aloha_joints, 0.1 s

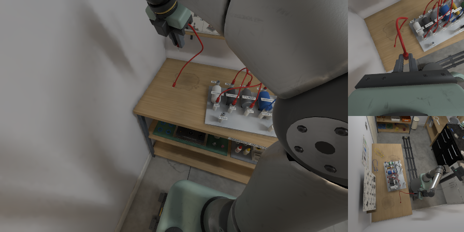R joints -45 8 5 78 -28 82 70, 438 304 1209, 48 -15 -87, -32 -95 -2, 14. Torso joints 419. Base. Camera 2 173 1422, 56 19 -80, 32 -95 0
[-0.785, 0.136, 0.084, 1.369, -0.492, 1.430, 1.216, 0.12, 0.419, 0.000, 0.000, 0.000]

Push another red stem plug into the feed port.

[-0.789, 0.097, 0.076, 1.413, -0.510, 1.463, 1.304, 0.00, 0.419, 0.000, 0.000, 0.000]
